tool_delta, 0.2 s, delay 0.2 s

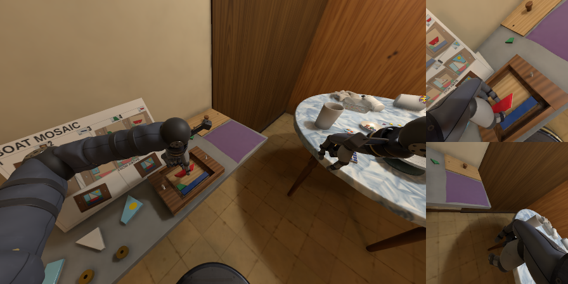R 355 350 285, 0 100 0, -1 0 100, 15, tips 15 26 124, 15 68 125, 7 44 74, -10 40 66, -21 39 59. L -105 435 320, 19 96 -20, 60 -27 -76, 12, tips 15 -26 124, 15 -62 126, 6 -45 63, -10 -42 56, -22 -42 51. Base. Camera 523, 0 68 73, 100 0 0

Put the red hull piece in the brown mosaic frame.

R501500499500500500499t500500500i500499500m500500500r500500499l500500499 L512494539498500489488t501488497i502511497m500500500r500500500l501501500 B500500500
